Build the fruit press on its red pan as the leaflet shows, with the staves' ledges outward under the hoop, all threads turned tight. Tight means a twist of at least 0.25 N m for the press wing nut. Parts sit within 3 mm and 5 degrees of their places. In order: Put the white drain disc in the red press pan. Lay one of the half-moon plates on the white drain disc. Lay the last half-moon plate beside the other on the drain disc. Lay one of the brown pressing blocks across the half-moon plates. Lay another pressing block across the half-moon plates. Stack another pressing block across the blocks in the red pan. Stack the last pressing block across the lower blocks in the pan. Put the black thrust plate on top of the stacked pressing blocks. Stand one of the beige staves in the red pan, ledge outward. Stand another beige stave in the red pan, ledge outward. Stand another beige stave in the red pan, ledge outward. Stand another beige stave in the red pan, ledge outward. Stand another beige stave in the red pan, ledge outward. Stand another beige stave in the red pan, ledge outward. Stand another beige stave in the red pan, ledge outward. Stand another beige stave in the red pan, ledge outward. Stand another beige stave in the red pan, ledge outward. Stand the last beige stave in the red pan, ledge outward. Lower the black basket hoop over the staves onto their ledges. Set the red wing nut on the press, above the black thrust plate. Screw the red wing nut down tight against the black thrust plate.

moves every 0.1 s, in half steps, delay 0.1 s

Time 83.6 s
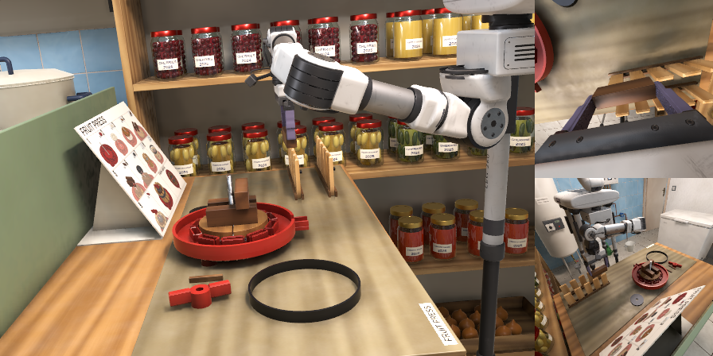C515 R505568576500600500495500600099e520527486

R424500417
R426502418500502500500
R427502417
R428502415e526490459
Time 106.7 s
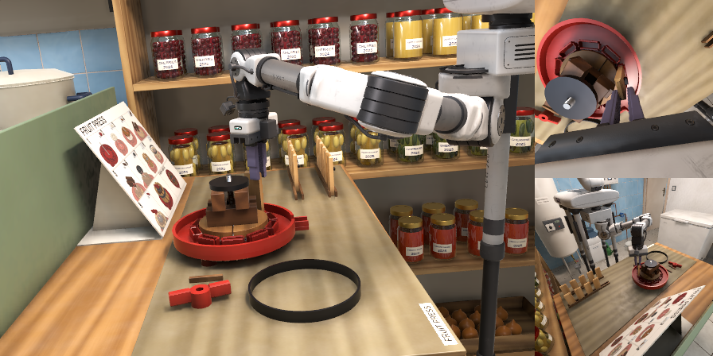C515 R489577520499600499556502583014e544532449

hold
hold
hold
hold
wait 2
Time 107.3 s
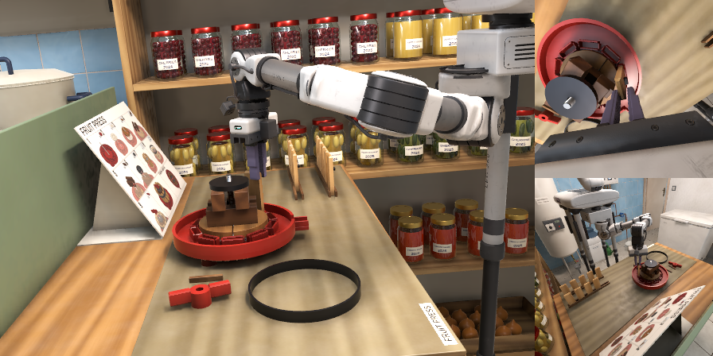C515 R489577519499600499556502583014e544532449

hold
R500480500
R501462506500500500514
R508458524500504500500
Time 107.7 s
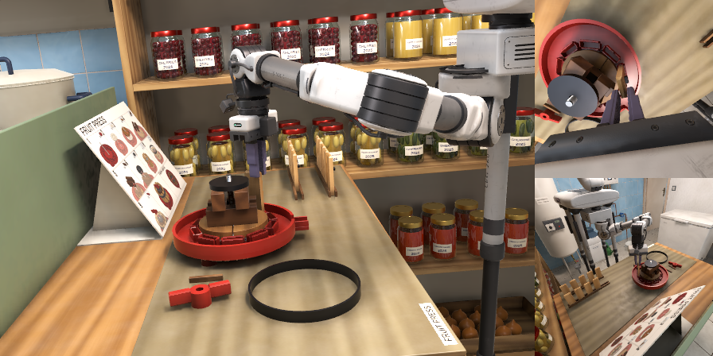C515 R489573520499600499556502583014e544530449

R515468547500512500500
R521482568500524500500
R527492585501534498500
R531496597499540497500
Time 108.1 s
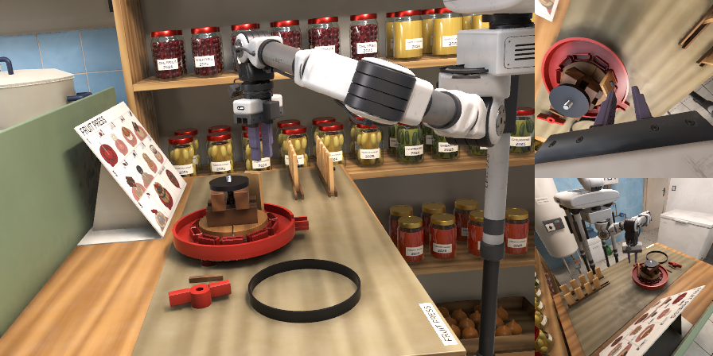C515 R493569533499600499568501573028e538527456

R532500603500542500500
R533504606500542500500
R534508604501544498500
R534510604501544498500
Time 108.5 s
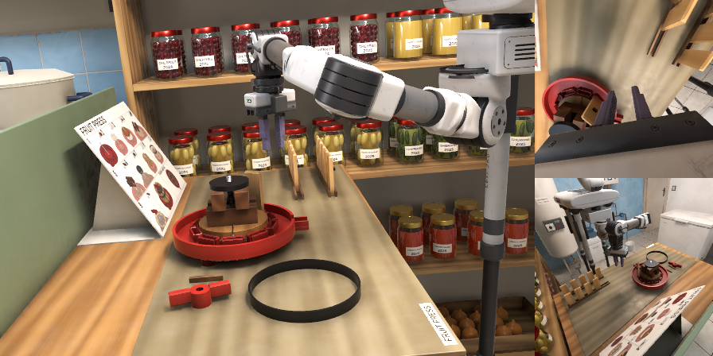C515 R500569555499600499588501548028e527526470

R533512606501544498500
R531514605501544498500e456514588
R532518603501544498500
R529520594502538501500
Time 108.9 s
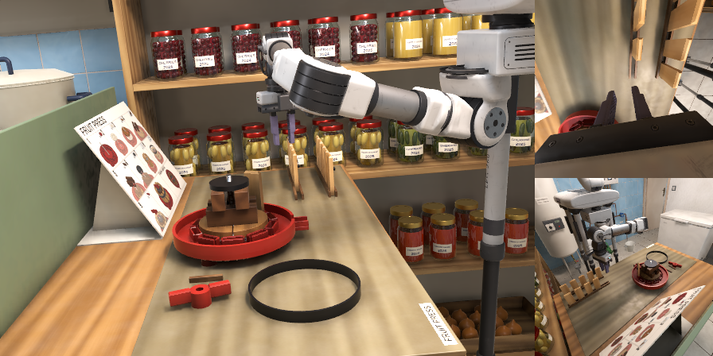C515 R507572577500600499598500518028e518529489

R526522583502530501500
R520524562503520499500
R513524543
R505516522500502500500
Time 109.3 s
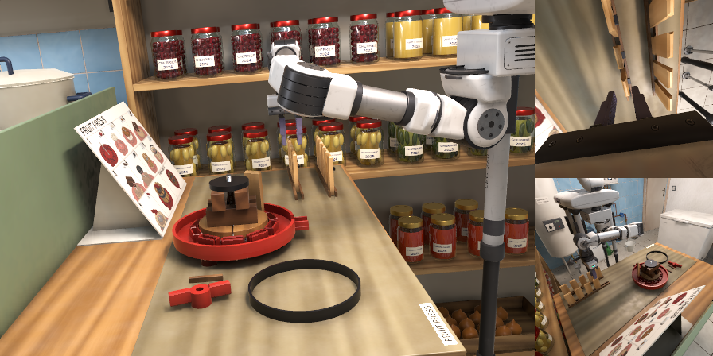C515 R511577591500600500600500502028e515531501

hold
R500500500
hold
hold
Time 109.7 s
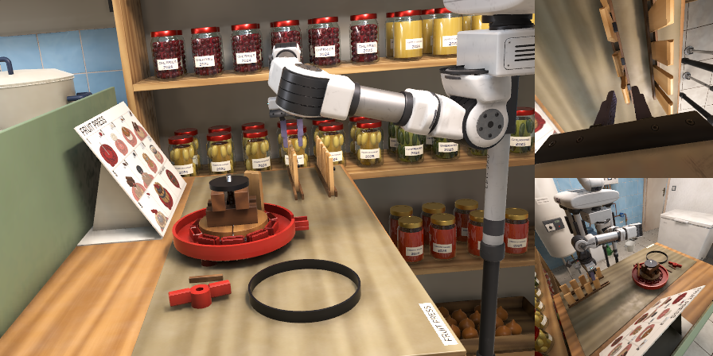C515 R512578592500600500600500502028e515531502

hold
hold
hold
hold
hold
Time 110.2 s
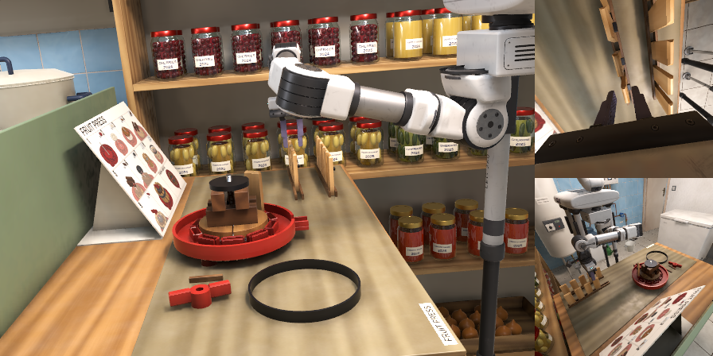C515 R512578592500600500600500502028e515531502

hold
R502514501
R501528503
R501532503
R500528500
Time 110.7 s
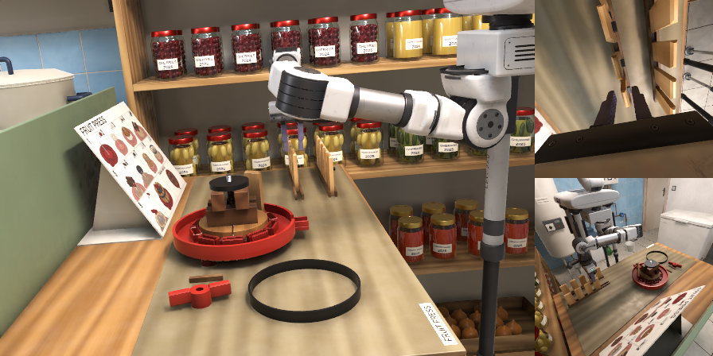C515 R512583592500600500600500502028e514533502

R501516498
R500506500
hold
R500500500500500500472
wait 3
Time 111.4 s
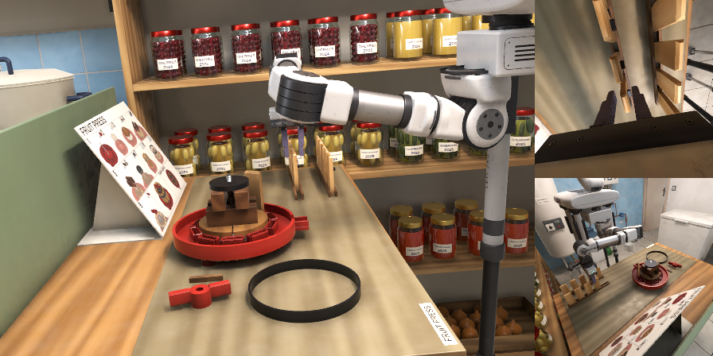C515 R512585592500600500600500502028e514534502

hold
hold
hold
hold
R499472497
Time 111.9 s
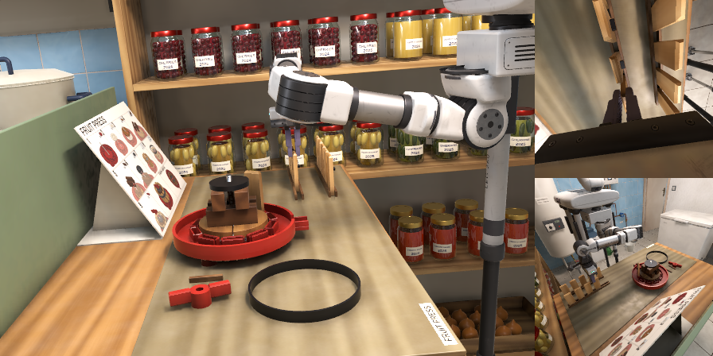C515 R512585592500600500600500502009e514534502

R499446487
R496438453500508500500
R494446416500516500500
R490458395500522500500
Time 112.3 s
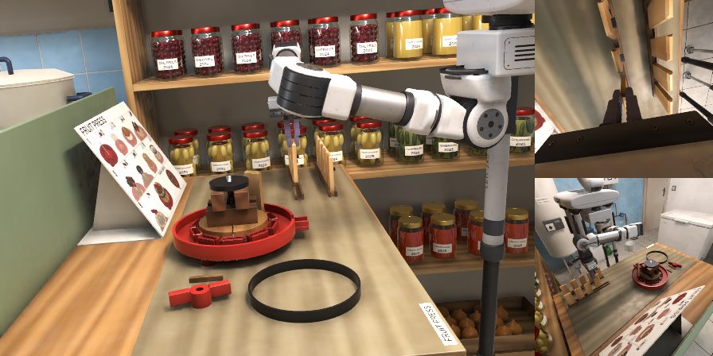C515 R511575586500600500600500498009e517530493

R490466388500528500500e538488401
R490472388498530499500e547484399
R490472388498530499500e550492406
R489474387500530500500e559494407
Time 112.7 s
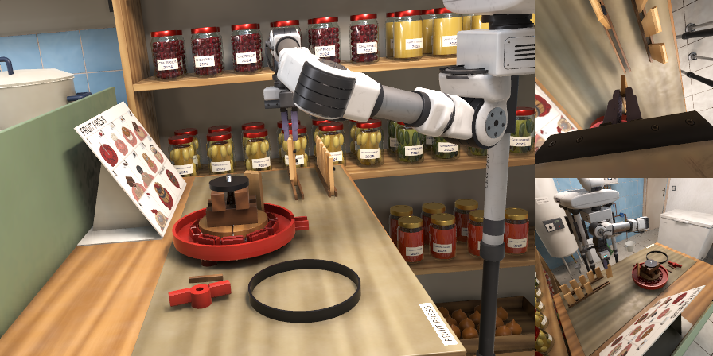C515 R509567562500600500598500479009e526528472

R487478385500532500500e566492409
R485480384497532501500e574484416
R486482387498530499500e576484425
R484484386498530499500e571498431
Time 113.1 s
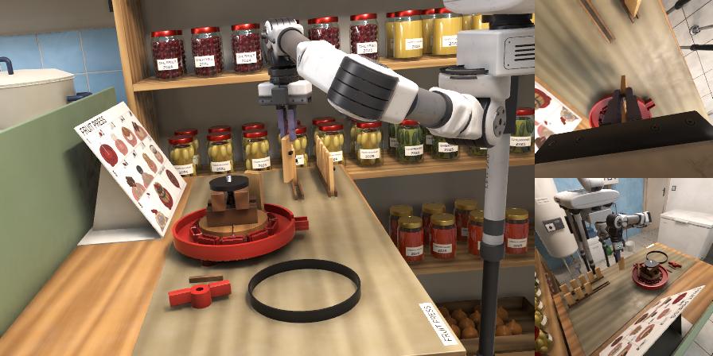C515 R506563538500600500590500457009e541525454

R482486385500530500500e574498438
R480490386500530500500e572500446
R479492387500530500500e573490456
R473500389499532502500e564498462
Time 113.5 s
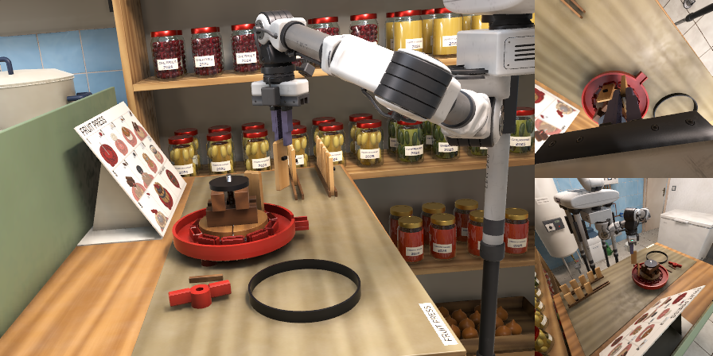C515 R502560514500600501579500439009e556525442

R469508391499530502500e558492472
R460526406498528499500e533506481
R453540428498522499500
R457546466499514502500
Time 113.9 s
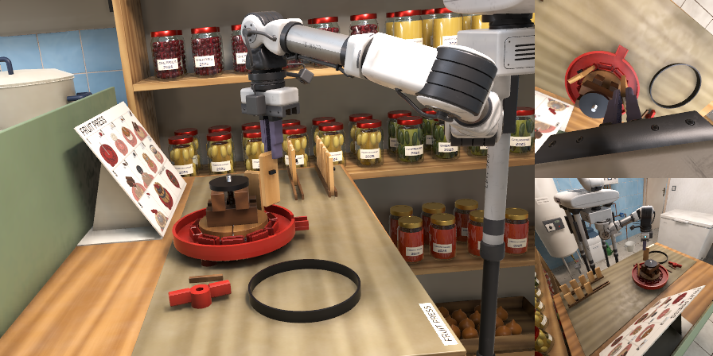C515 R495563493501600501565500424009e564527438

R469542497
R483524508
R494508506
hold
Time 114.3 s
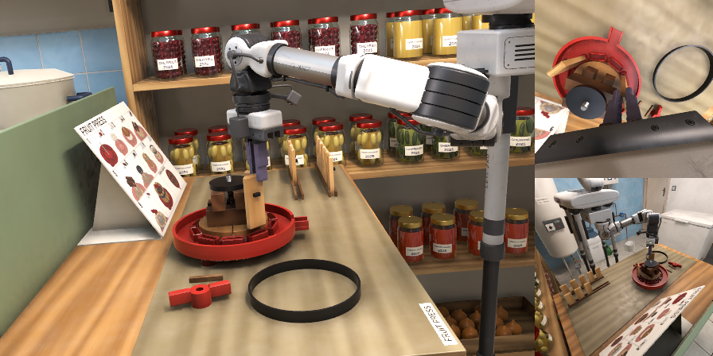C515 R490570491500600500561500421009e561530438

hold
hold
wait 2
R501510498
R501518498500502500500
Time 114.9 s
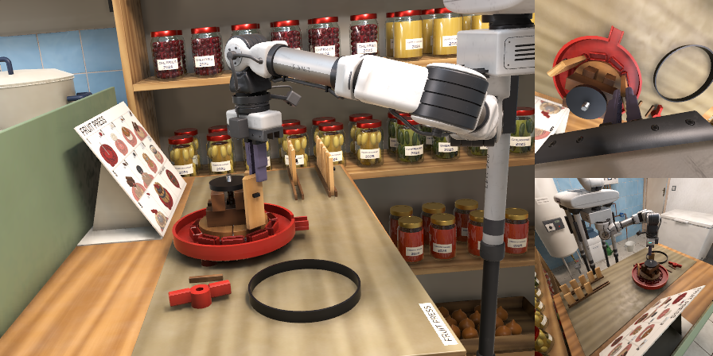C515 R490571491500600500562500421009e561531438

R501522498
R500522500
R502522501
R500520500
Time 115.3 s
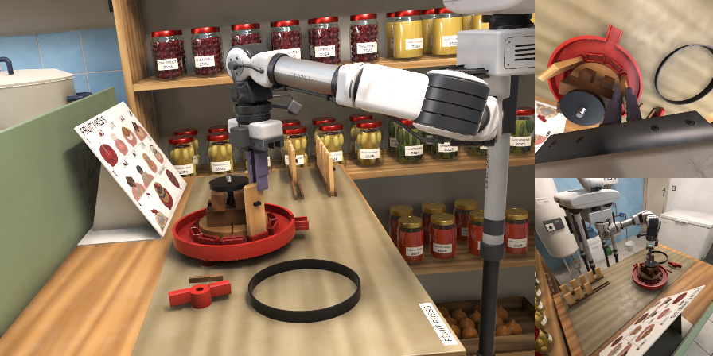C515 R490576491500600500561500421009e561533437

R500514500
hold
hold
R500502500500500500510
R500502500500500500505
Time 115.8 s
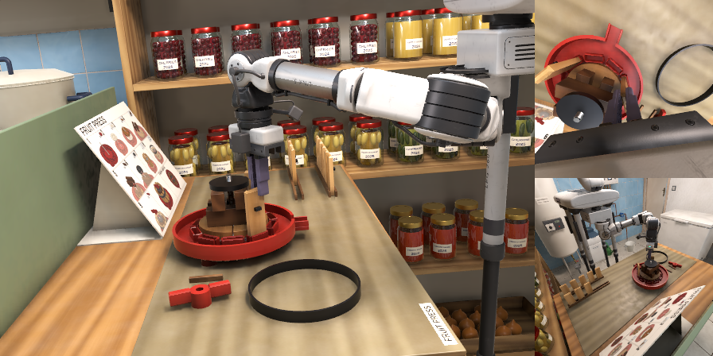C515 R490577491499600500561500421009e562534437

hold
hold
hold
hold
hold
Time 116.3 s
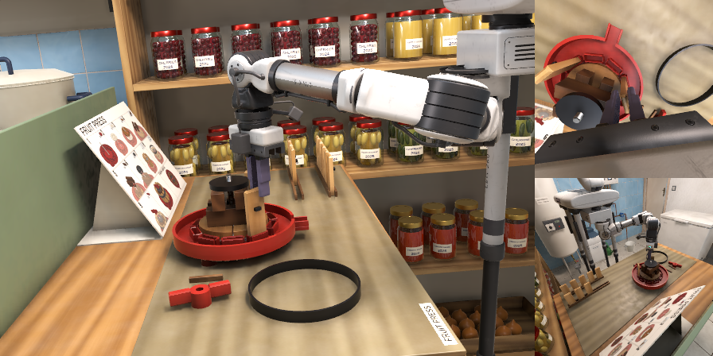C515 R490577491499600500561500421014e562534437

R500500500
hold
hold
hold
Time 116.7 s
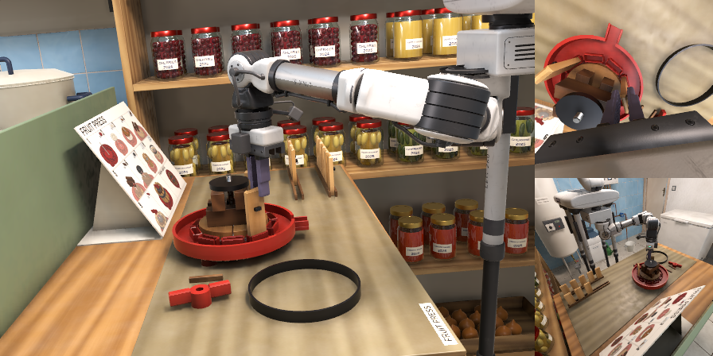C515 R490577491499600500561500421014e562534437

hold
hold
hold
hold
